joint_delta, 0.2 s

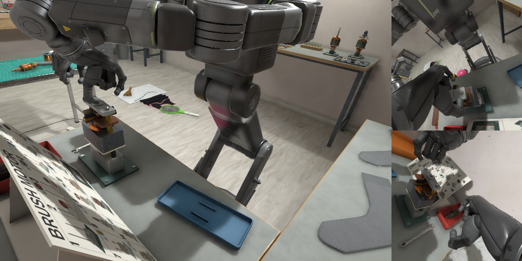R joints 108 78 -123 124 59 -22 30, 436 -246 1020, 25 17 -95, 78 54 31, 33, tips 15 13 109, 15 80 110, 7 43 74, -10 40 66, -22 39 59. L joints 90 2 -87 53 122 -105 -108, 444 -23 1053, 0 -1 -100, 96 27 0, 31, tips 15 -15 111, 16 -80 112, 6 -43 74, -10 -40 66, -21 -39 60. Torso joints 361. Base. Camera 694 490 1303, -64 -56 -52, -69 72 6

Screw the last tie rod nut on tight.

R503501500501505498496501t500500500i500500500m500500500r500500499l500500500 L511589494607537616672521t500516513i500483513m500500500r500500499l500500500 T499 B500500500
